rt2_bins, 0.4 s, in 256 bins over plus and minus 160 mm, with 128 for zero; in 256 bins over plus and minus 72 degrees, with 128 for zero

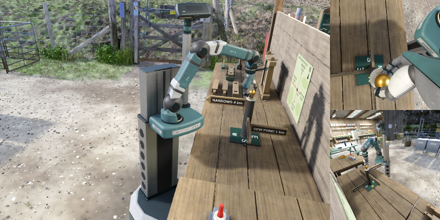R 205 520 340, 3 60 -80, -4 -80 -60, 33, tips 16 23 124, 21 70 125, 4 71 125. Base. Camera 1152 -735 931, -76 47 -44, 53 85 1

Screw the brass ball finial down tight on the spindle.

0 128 129 128 127 128 138 141 128 116 130 129 137 129 128 136 129 128 128 128
